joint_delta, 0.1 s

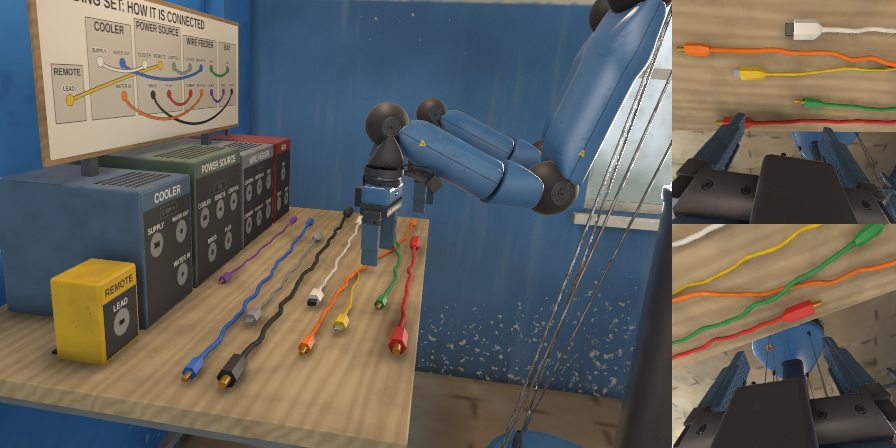R joints -26 13 101 0 -114 26, 460 -32 132, 0 0 -100, 0 -100 0, 94. L joints 27 11 104 0 -115 -27, 447 401 132, 0 0 -100, 0 -100 0, 94. Torso joints 789. Base. Camera 193 1297 427, 34 -90 -26, -93 -36 5

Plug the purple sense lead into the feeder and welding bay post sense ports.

R501499501499502504500 L499499501501502504500
